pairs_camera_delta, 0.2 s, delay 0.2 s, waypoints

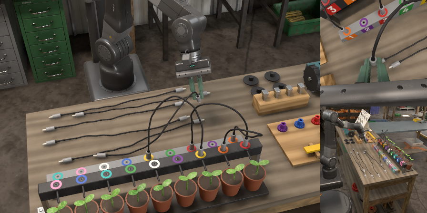R 125 -37 1397, 19 93 30, -97 14 18, 12. Base. Camera 1056, -1 -73 -68

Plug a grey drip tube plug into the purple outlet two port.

position x=+10 y=+50 z=-43 rotation rx=-7.5 ry=-6.7 rz=-0.8 grip=-12 | base forward=+0 left=+0 turn_left=+0.0
